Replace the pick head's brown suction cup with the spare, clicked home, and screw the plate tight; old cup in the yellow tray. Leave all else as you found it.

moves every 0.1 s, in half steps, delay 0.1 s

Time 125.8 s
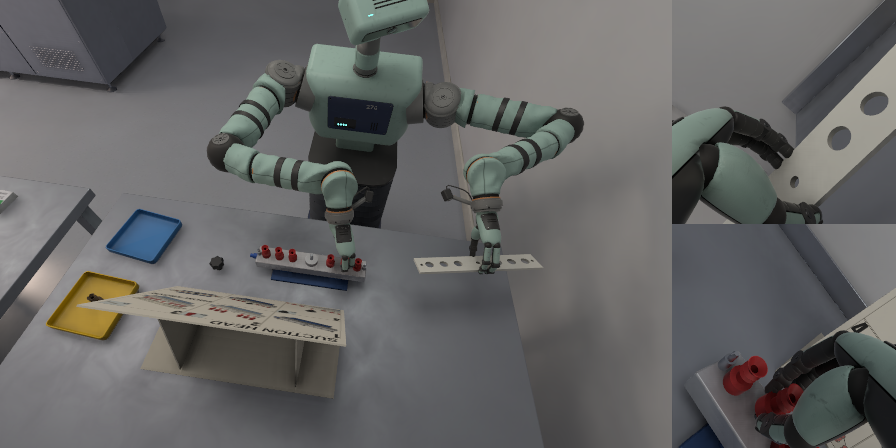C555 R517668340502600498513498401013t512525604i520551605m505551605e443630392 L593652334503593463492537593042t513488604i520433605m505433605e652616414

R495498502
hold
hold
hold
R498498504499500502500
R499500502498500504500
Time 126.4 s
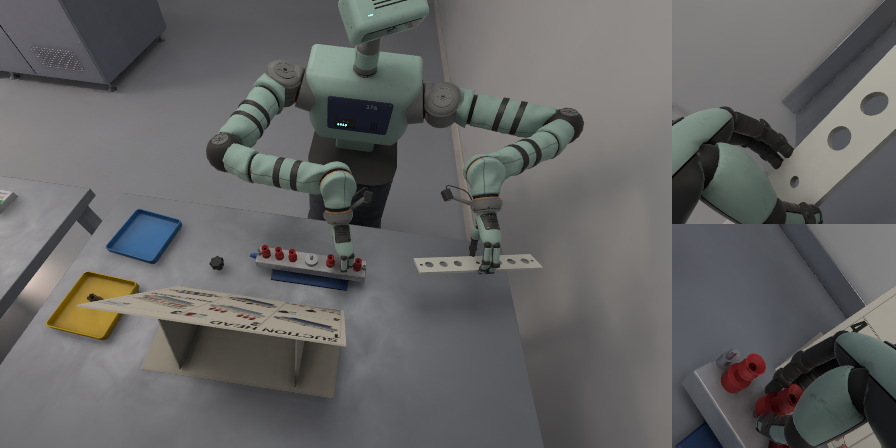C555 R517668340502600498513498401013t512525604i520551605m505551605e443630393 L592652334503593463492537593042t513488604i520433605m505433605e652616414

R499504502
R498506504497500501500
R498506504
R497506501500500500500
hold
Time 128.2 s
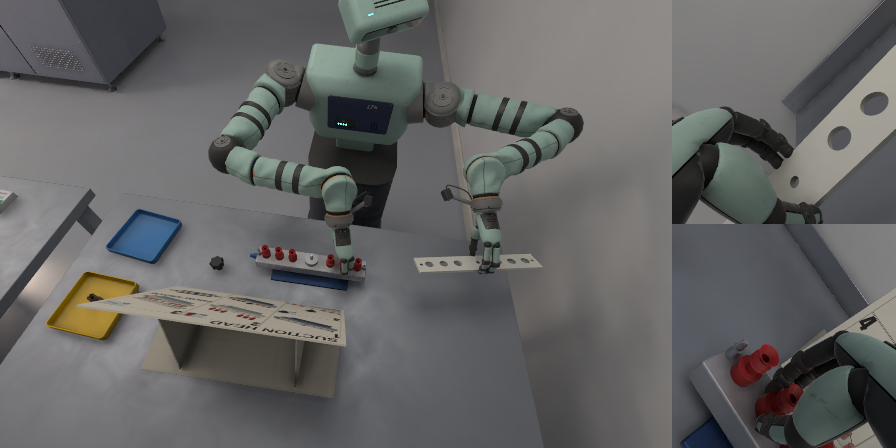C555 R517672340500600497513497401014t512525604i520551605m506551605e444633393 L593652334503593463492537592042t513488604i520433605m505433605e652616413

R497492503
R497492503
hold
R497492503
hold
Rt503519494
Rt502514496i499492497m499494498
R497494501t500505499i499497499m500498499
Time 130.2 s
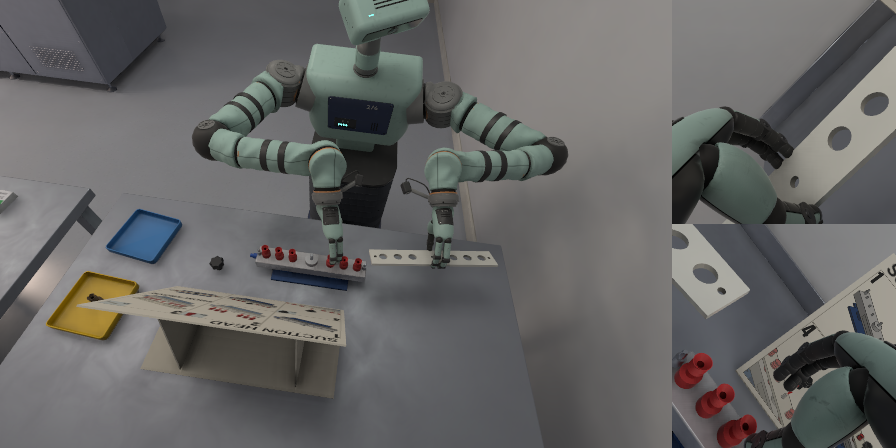C555 R507655342502599486508486401048t512509605i520570606m506570606e433624397 L564652337500594466498534594042t513488604i520433605m506433605e636623392

R374492529473518497500 L395494516504506500500
R377498528478518499500 L398494515502508501500
R378504526485518500500 L399496513504508502500
R378510526490518502500 L399494513504506502500
R380514525494520504500 L398494515504506502500
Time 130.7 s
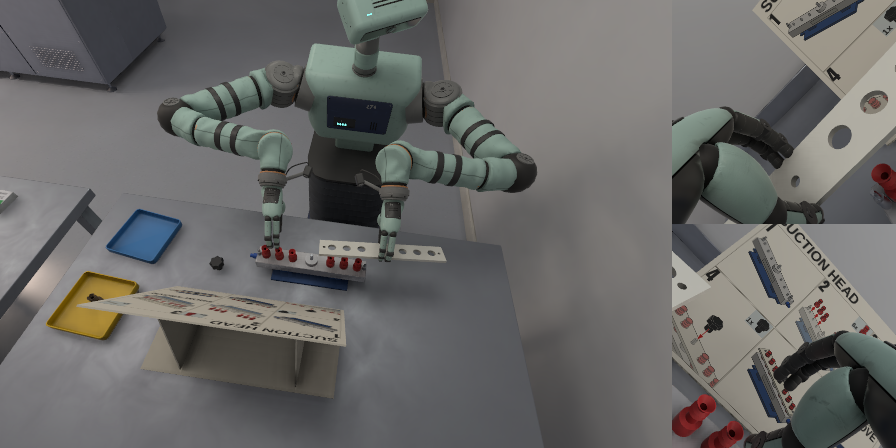C555 R473653348501593463491464407049t512509605i520570606m506570606e407625420 L535651340498595470503530595042t514488605i520433605m506433605e611624378

R385514524496518505500 L398494515504506502500
R395514522498516506500 L402494514502506501500
R417512516500514504500 L409494513501506503500
R441508511501510503500 L421496512503506503500
R471502507499506502500 L440496507
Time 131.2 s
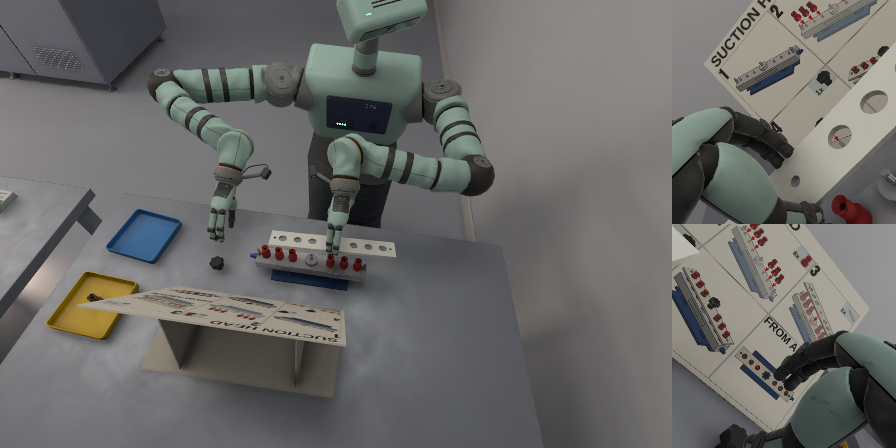C555 R443658354492592461479460411049t512509605i520570606m506570606e397620443 L507651343497596473508527596042t514488605i520433605m506433605e585622373

R494498504 L458496506501504503500t501469491
L479496504
hold
hold
hold
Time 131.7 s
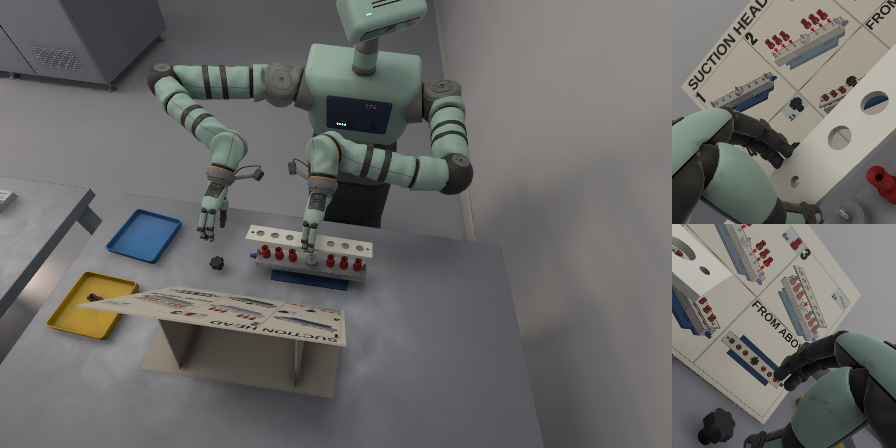C555 R438659354490591461476460412049t512509605i520570606m506570606e396619446 L496651344495597475510525596042t513488604i520433605m506433605e576622374

hold
hold
R504496502 L506496502
R506496501 L506496501
L506496501
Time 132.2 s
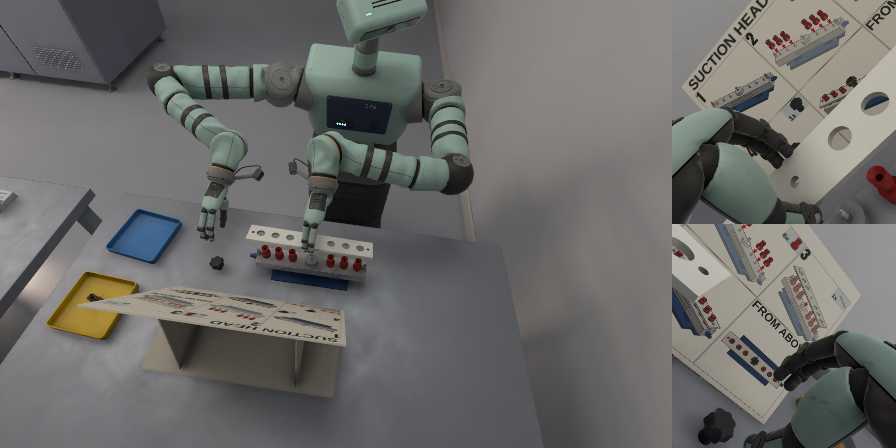C555 R438659354490591461476460412049t512509605i520570606m506570606e396619446 L496651344495597475510526596042t513488604i520433605m506433605e576623374

hold
R503496503
hold
L501502503501500498500
L501520503503500497500
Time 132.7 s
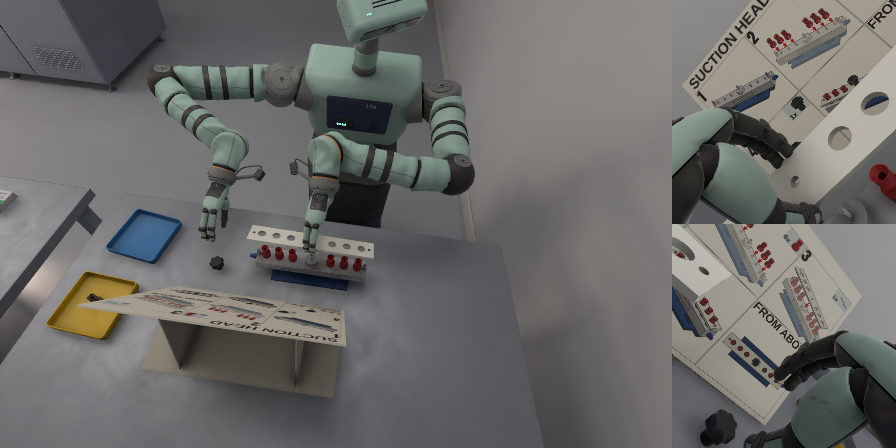C555 R439659354490591461476459412049t512509605i520570606m506570606e396619445 L497651344495597475510525596042t513488604i520433605m506433605e576623374

L501538503506500496500
L501544503509502495500
L501538503509502495500
L504520502
hold
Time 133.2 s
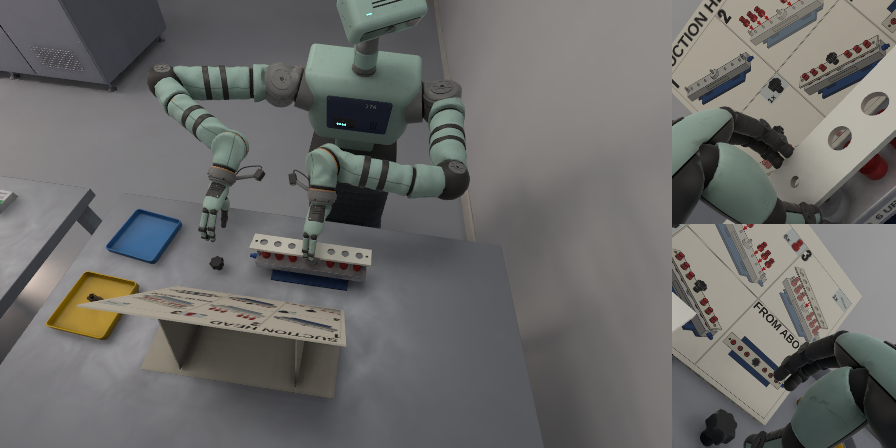C555 R439659354490591461476460412049t512509605i520570606m506570606e396619445 L497661344499598481512519597042t513488604i520433605m506433605e575627374

L503496503
hold
hold
L502500501
L502504501
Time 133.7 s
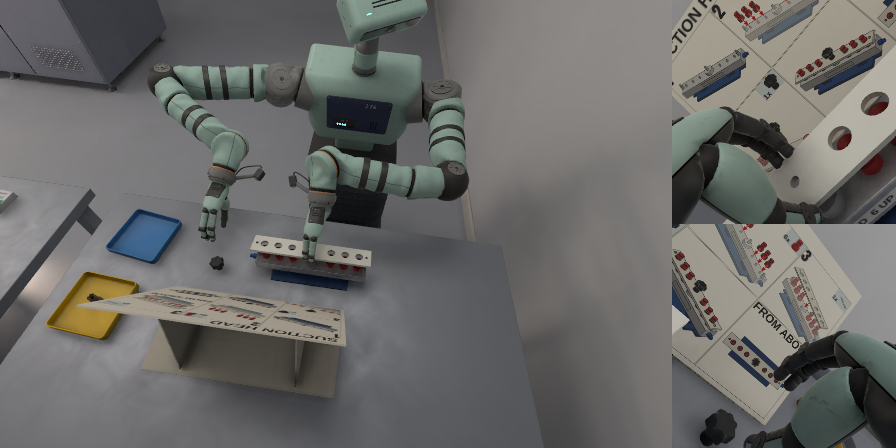C555 R439659354490591461476460412049t512509605i520570606m506570606e396619445 L497662344499598481512519597042t513488604i520433605m506433605e575628374

L504506502
L504504502t504469491
L502502501
L501500498
L502498496
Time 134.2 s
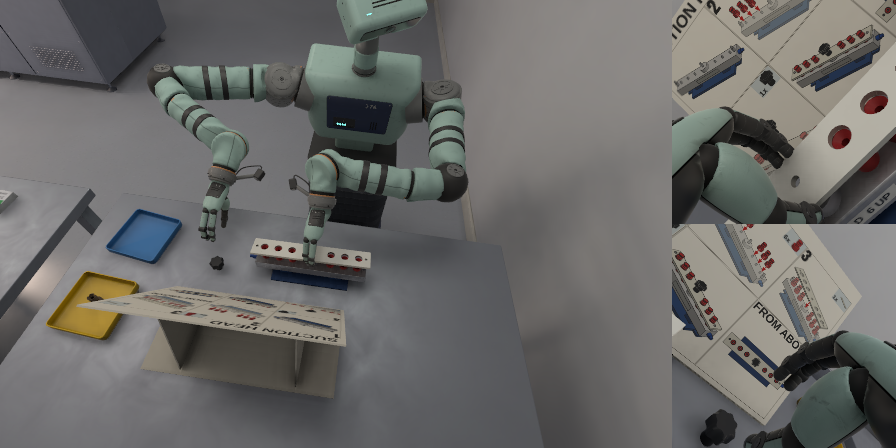C555 R439659354490591461476460412049t512509605i520570606m506570606e396619445 L497664344499598481512519597042t514488605i520433605m506433605e575629374

L502496496
L502496496509500499500
L503496497519500497500
L503496499521500496500
L500496500520500498500
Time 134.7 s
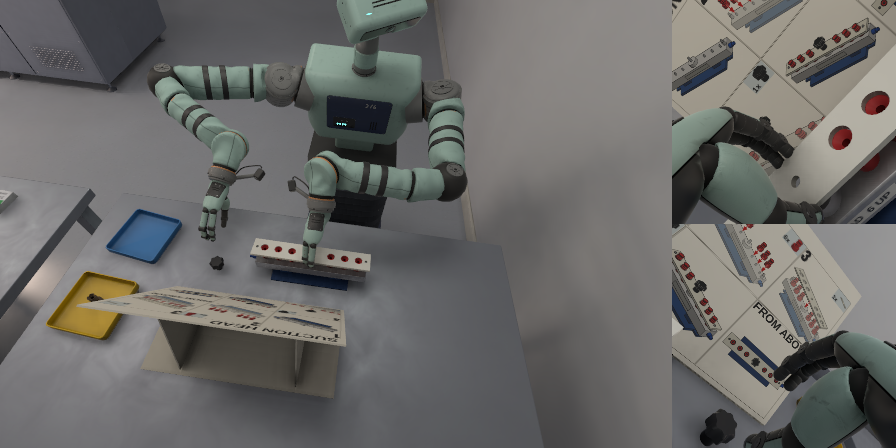C555 R439659354490591461476459412049t512509605i520570606m506570606e396619445 L497664343501600490513510599042t514488605i520433605m506433605e575629374

L502498501513500499500
L503500503
L503500503
L504500502
L502498501
